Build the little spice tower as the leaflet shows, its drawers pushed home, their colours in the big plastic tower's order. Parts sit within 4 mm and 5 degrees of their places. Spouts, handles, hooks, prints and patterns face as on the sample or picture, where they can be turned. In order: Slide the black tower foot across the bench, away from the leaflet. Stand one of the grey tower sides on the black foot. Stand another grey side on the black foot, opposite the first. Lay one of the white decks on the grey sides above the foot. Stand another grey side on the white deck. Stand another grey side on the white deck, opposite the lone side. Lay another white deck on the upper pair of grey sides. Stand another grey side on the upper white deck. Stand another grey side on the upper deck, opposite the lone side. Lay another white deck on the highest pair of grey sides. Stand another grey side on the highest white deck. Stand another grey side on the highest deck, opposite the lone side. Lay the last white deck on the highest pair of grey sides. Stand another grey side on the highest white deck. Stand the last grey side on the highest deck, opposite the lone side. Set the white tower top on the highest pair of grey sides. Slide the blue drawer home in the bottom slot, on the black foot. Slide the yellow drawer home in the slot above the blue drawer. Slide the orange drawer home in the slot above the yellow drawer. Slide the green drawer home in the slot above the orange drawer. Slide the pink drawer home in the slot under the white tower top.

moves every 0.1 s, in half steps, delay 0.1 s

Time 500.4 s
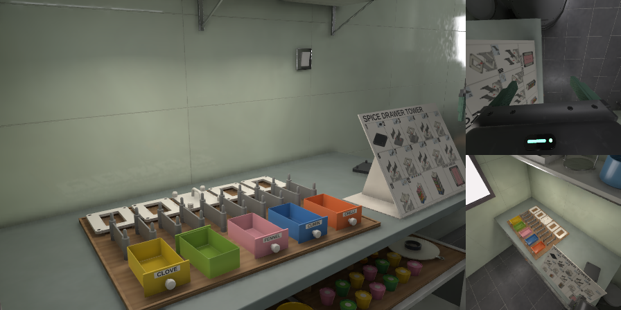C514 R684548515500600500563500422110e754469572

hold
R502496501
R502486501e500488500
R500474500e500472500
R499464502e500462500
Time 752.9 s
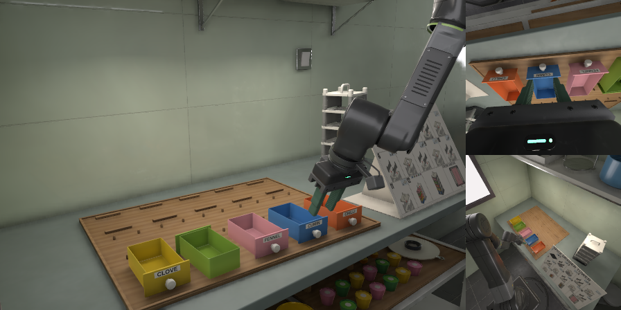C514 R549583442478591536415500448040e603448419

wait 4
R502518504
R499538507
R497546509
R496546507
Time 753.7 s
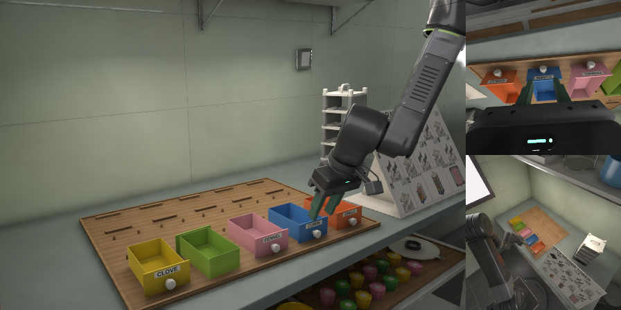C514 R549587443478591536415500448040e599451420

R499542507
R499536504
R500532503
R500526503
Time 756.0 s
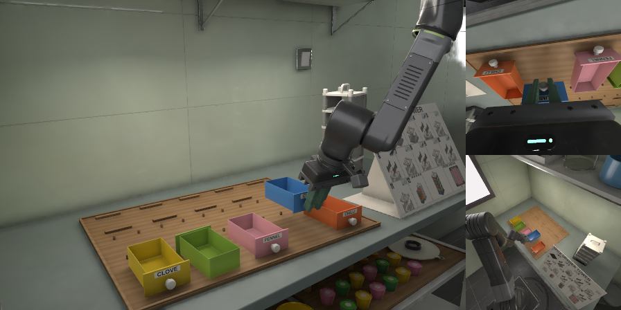C514 R545582453480591537412500453016e600449424

R491428582503530500500
R491438591503532500500
R493448598501534501500
R496458603501536501500
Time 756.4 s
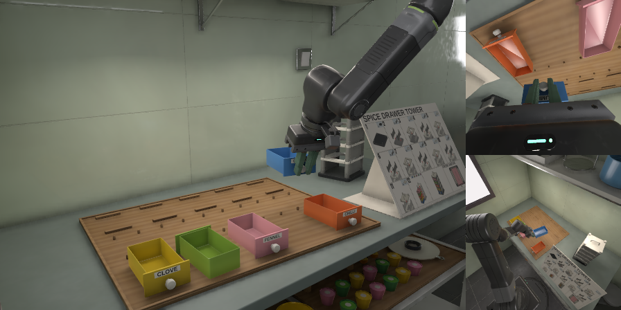C514 R543566470489591540404500473016e607444431

R500470608501536499500
R503484607501536499500
R507496609503536500500
R510508609503536500500
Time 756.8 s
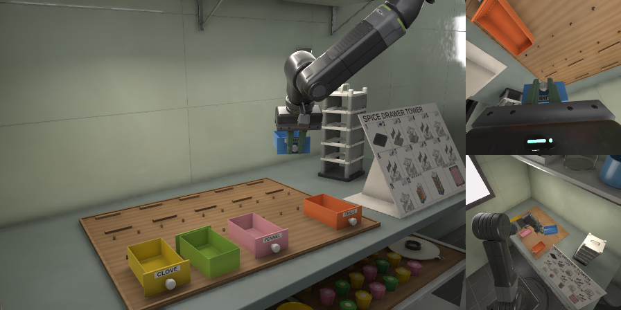C514 R542560493501591541400500501016e605447442

R513518606501536501500
R518530600501536501500
R523540596503536500500
R528552590501534499500
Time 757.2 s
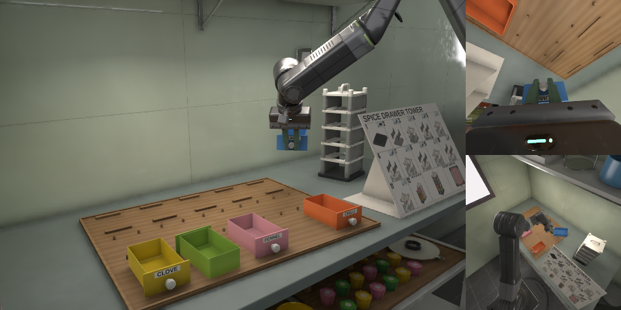C514 R544564517512591540404500529016e599455455

R532562583500534500500
R537572568501532501500
R545578551501530501500
R550580528501526501500
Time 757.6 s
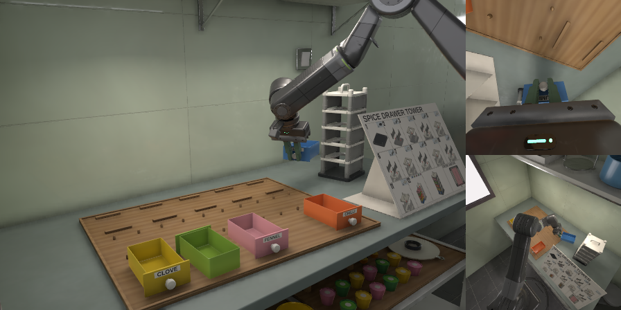C514 R551578535523591535415501553016e592467469

R553578511503522500500
R545560496501516499500
R534538491500512500500
R517516494
